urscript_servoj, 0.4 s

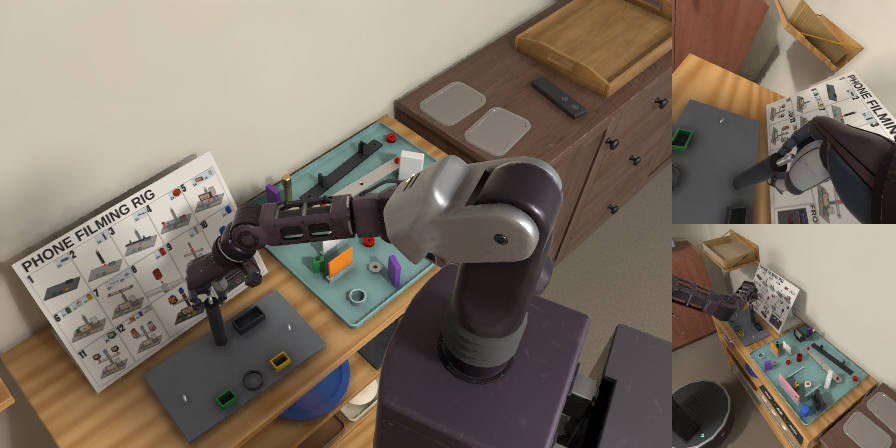R joints 40 39 -55 74 65 -44 -16, 553 -183 153, -2 0 -100, 80 60 -1, 12, tips 12 22 105, 15 56 106, 6 38 59, -8 35 52, -18 34 47. Torso joints 831. Base. Camera 17 327 1184, 31 -58 -76, -89 -46 -1
servoj([0.6986, 0.6823, -0.9518, 1.2831, 1.1319, -0.7659, -0.2766])
rq_move(216)
set_thumb([0.012, 0.022, 0.105])
set_index([0.015, 0.056, 0.106])
set_middle([0.006, 0.038, 0.059])
set_ring([-0.008, 0.035, 0.052])
set_little([-0.018, 0.034, 0.047])
set_torso([0.831])
set_base([0.000, 0.000, 0.0000])

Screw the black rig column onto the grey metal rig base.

servoj([0.6971, 0.6843, -0.9523, 1.2892, 1.1269, -0.7671, -0.2694])
rq_move(195)
set_thumb([0.015, 0.017, 0.105])
set_index([0.013, 0.060, 0.106])
set_middle([0.006, 0.038, 0.058])
set_base([0.000, 0.000, -0.0001])
